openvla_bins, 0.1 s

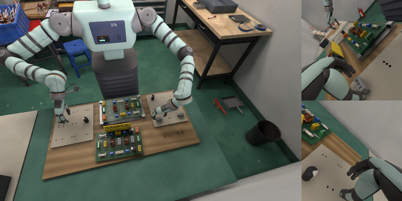R -442 88 731, -5 60 80, -2 80 -60, 33, tips 12 17 104, 21 62 106, 5 62 106. L 52 92 797, -5 60 80, 97 -16 18, 44, tips 13 -11 104, 20 -68 105, 6 -68 105. Base. Camera 757, 5 -60 -80

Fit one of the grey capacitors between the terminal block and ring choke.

128 128 128 128 128 128 103 128 128 128 128 128 128 128 128 128 128 130 131 128 128 128 137 128 127 128 128 129 128 128 128 128 128 128 128
